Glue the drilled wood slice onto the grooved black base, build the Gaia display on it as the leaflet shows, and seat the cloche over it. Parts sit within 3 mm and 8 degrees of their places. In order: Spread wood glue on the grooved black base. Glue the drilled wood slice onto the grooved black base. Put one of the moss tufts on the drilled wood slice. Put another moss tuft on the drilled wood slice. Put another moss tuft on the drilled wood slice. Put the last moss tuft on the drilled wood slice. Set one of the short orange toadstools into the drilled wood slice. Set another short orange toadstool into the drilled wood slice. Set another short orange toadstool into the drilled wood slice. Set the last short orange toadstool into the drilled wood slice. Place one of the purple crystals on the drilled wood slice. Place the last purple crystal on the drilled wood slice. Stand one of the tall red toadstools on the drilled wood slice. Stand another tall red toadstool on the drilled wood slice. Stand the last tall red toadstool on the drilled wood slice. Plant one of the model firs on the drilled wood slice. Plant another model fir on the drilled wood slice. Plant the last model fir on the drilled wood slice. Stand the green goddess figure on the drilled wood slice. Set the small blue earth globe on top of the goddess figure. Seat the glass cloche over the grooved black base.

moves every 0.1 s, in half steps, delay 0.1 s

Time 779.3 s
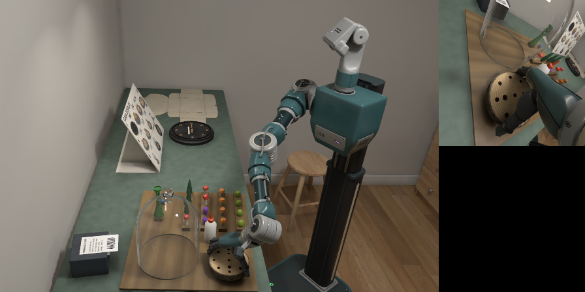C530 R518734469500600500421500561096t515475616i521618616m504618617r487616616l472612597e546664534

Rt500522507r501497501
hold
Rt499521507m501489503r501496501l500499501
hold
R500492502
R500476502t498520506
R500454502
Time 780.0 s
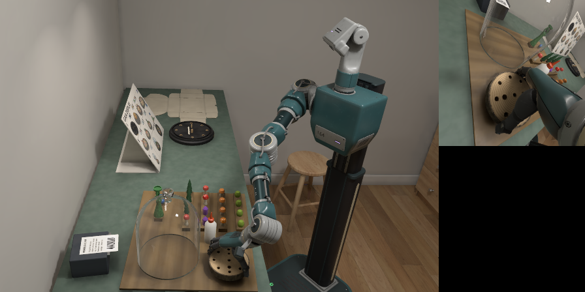C530 R519734469500600500421500561096t517477617i521618616m504618618r487615616l472609599e546664534

R504432502
R502410508t496519506
R503392520
R501390544e433446542
R502400576500500500500e416430565
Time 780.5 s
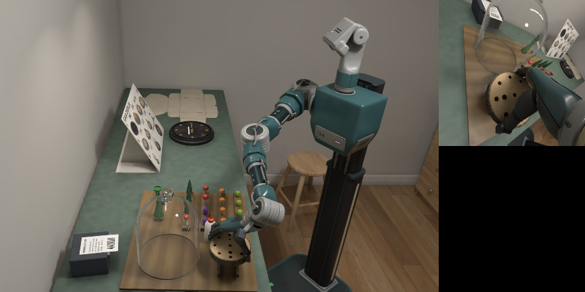C530 R518716471500600500421500561096t516477617i521618616m504618618r487615616l472609599e537656538

R500424608e409414585
R499446628e414406599
R498466638502500498500
R496472638
R492476638
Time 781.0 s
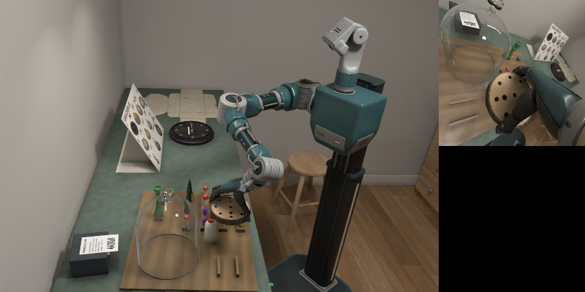C530 R518698496499600499421500561096t515477617i521618616m504618618r487615616l472609599e516638559

R490478638t497518506m501488504r501495502e474378605
R488482638502498498500e492346600
R484482641e495386616
R484488643
R478496639
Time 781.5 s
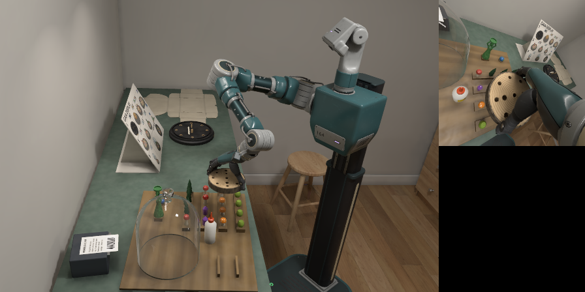C530 R515693530499600499420500560096t515476617i521617617m504618619r487615617l472609599e509617588

R476496637502500500500
R478498635502498500500
R480500633t498518505i499486505r501494502
R480502633
R478504633
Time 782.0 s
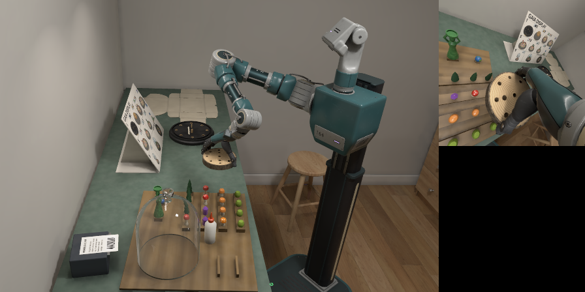C530 R508693565500600499419501559096t515477617i522617617m504618619r487615617l472609599e510620626

R476506633
R476508631502498500500
R474508631
R474508633t496515505r501493503e641590618
R472508633500500502500
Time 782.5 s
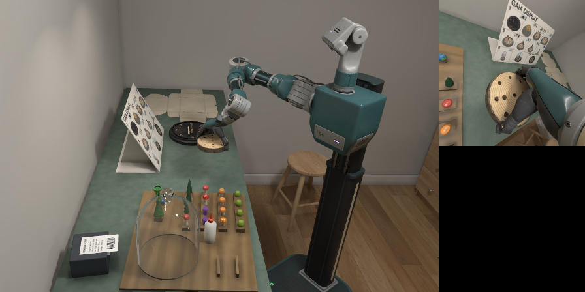C530 R501695599501600500418501558096t516478617i522618616m504618619r487615617l472609599e533639666

R472510635
R470510633r501492503
R470510635502498502500e622536535
R468510632e605532522
R468510632
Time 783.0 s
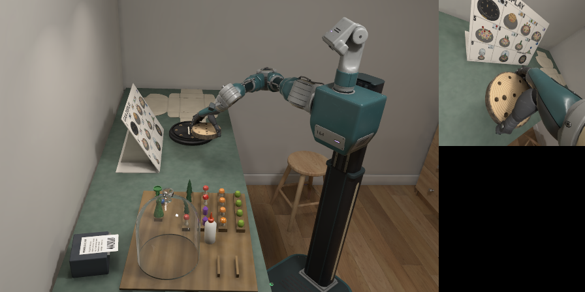C530 R494698633501600500418501557096t515477617i522617617m504618619r487614617l472609599e567653683

R466510632
R466510632500500502500i498486506r501491503e550504505
R464508632e534506502
R464508632500498502500e518508499
R462508632e502500500
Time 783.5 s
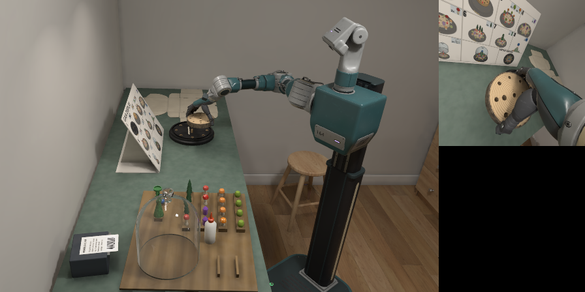C530 R486701666501600500417501556096t515477617i521618617m504618620r487614618l472609599e583657686

R463518626e490500499
R463534622e478500499
R468556600e472506496
R476576569e470512494
R486580535e476518493
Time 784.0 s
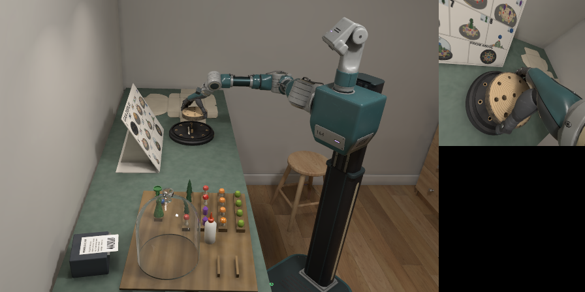C530 R477709698501600499417501556096t515477617i521618617m504617620r487614618l472609599e581657685

R491568512t496515505i498486505r502491503e480518493
R496544502
R498518498
R498502496
hold
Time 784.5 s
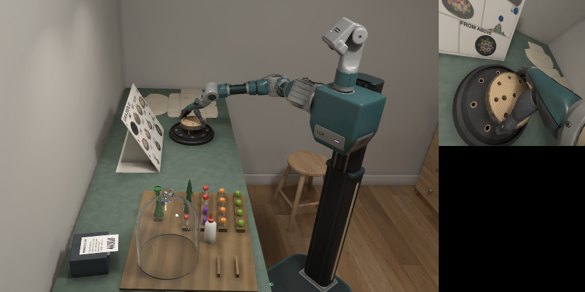C530 R476725703500600500417500556096t515476617i521617617m504617620r487614618l472609599e579661684

hold
hold
hold
R500496496500498500500
hold
hold
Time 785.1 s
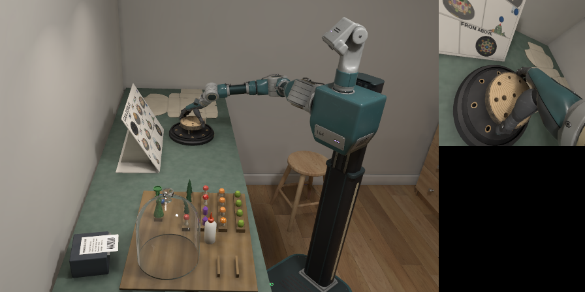C530 R475724703500600500417500555096t515476617i521617617m504617620r487614618l472609599e578661684

hold
R500500498
R496504498500500502500t496514504i498487504m502488502r501490503
R494508498500498504500
R496508498
R500508498
R502506496
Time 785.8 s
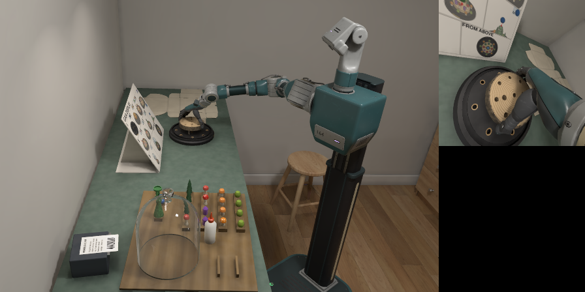C530 R474726703498600499416499554096t516477617i521617617m504617619r487614618l472609599e578661684

R502506496
R500508498
R500510498
R500510498
R500512496
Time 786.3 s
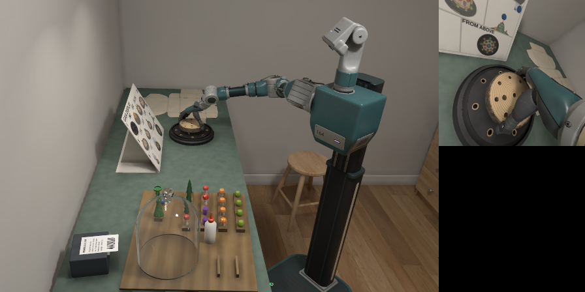C530 R474728703498600500416499554096t515477617i521617617m504617619r487614618l472609599e578662684

R500512498
R500510496i498487505r502489504
R500510496
R500508496
R500506496
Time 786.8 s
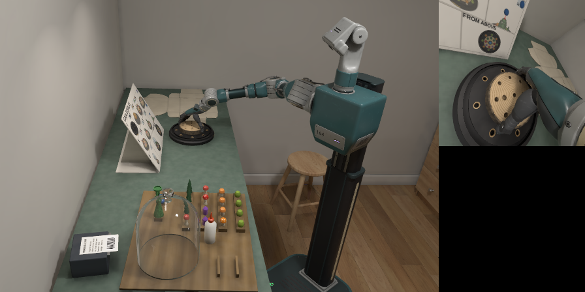C530 R474732703498600500416499554096t515477617i521618617m504617619r487614618l472609599e577663683

R500506496r502487504
R500506498
hold
hold
R500506498
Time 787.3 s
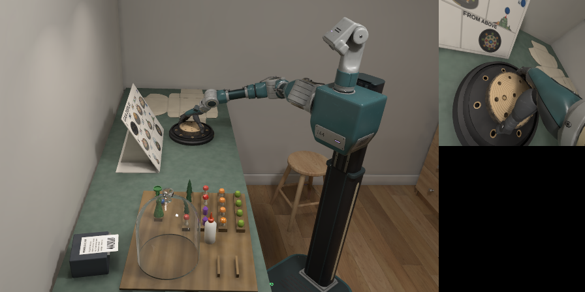C530 R474732703498600500416499554096t515477617i521618617m504617619r487614618l472609599e577663683

hold
R500510498
R500514498
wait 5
Ri499486505m501487503r503487504
hold
hold
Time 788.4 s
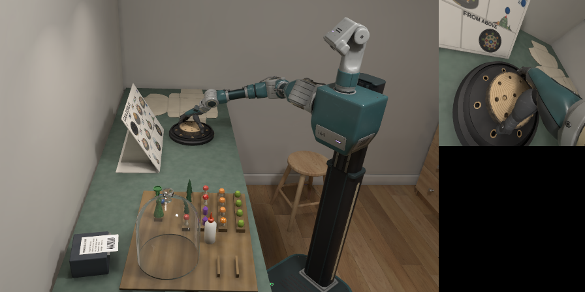C530 R474733703498600500416498554096t515477617i521618617m504617620r487614618l472609599e576663683

hold
hold
hold
hold
hold
hold
hold
hold
hold
hold
hold
hold
hold
hold
hold
hold
hold
hold
hold
hold
hold
hold
Rm501486503
hold
hold
hold
hold
hold
hold
hold
hold
hold
hold
hold
hold
hold
hold
hold
hold
hold
hold
hold
Ri500486506m501485504
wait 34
Ri498486505
hold
hold
hold
hold
hold
hold
hold
hold
hold
hold
hold
hold
hold
hold
hold
hold
hold
hold
hold
hold
hold
hold
hold
hold
hold
hold
hold
hold
hold
hold
hold
hold
hold
Ri500487505m500484504
R502508498
R502504498
R500500498
R500496496
R500492496
R500490496
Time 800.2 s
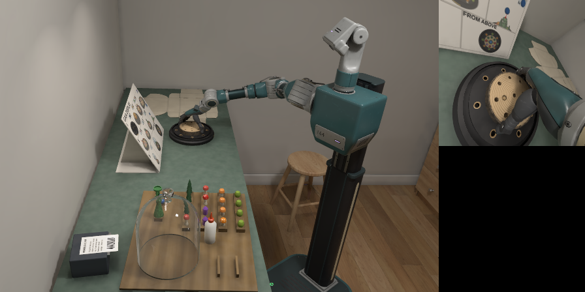C530 R474732703498600500416499554096t516477617i522617617m504617620r487614618l472609599e576663683

hold
hold
hold
R502494496t497508503i499494503m501492502r501494502
R502496498500498500500t499500500i499500500m500501500r500501500
Rt499499499i500501499m500501499r500501499l500501499
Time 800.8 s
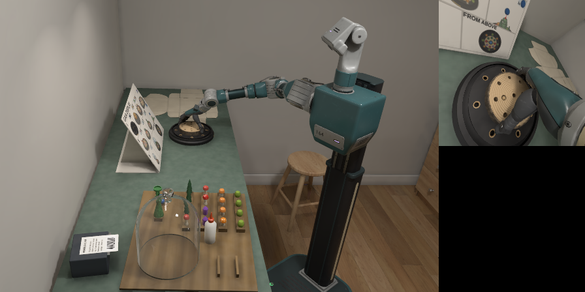C530 R474732703498600499416499554096t517477617i522617617m504617620r487613619l472609599e577663683

R502494498t503498499i500501499m500501499r500501499l500502498
R502494498t499498498i500502498m500501498r500502498l500503498
R502490498t499497498i500503498m500502498r500502498l500503498e498506498
R502472498t496492494i500508494m500508493r501512491l499509492
R502456498t498493494i500507494m500509492r501510492l499508492
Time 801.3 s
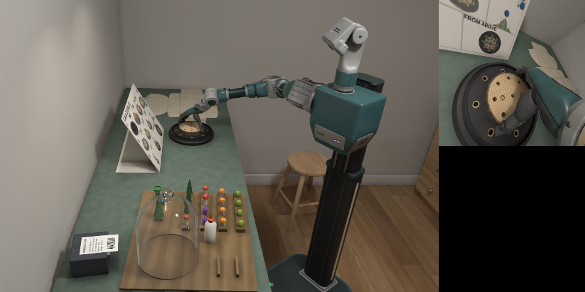C530 R474730703498600499415499553096t517473615i522621615m504620618r487616616l472612597e577662683

R502446498i499504496m500506494r500509493
R502448496r500503497
R502466498l499504496
hold
Rl499504496
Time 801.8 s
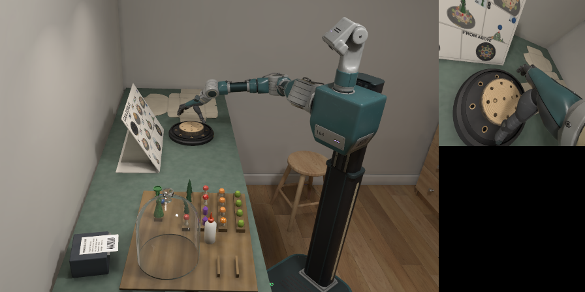C530 R474719703498600500415499553096t515466609i521627609m504628611r487628607l471618591e579659684

Rl499503497
Rl500502498
Ri500499501m500499500
Rt500505504i501495506m501496503r500491504l500499501
Rt501511509i502489510m502490508r500460508l501482513
Rt500517512i503483512m502484512r501422485l505441516
